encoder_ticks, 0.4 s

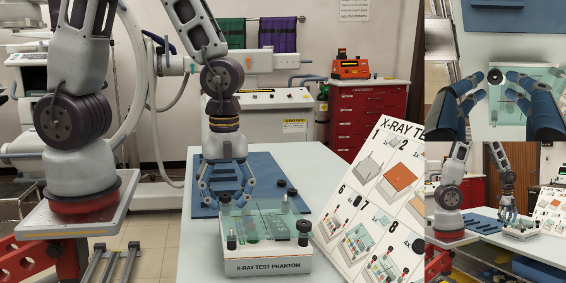R joints 18 13 140 0 26 -19, 603 -109 100, 1 -1 -100, 100 3 1, 38, tips 18 -27 147, 18 27 147, -18 26 146, -18 -26 147. Torso joints 425. Base. Camera 540 -774 405, 5 96 -26, 100 -6 -3
2257,2200,3638,2044,2349,1826,38,18,-27,147,18,27,147,-18,26,146,-18,-26,147,425,0,0,2048

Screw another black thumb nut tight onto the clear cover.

2235,2212,3617,2045,2358,1198,38,18,-27,147,18,27,147,-18,26,147,-18,-26,146,425,0,0,2048
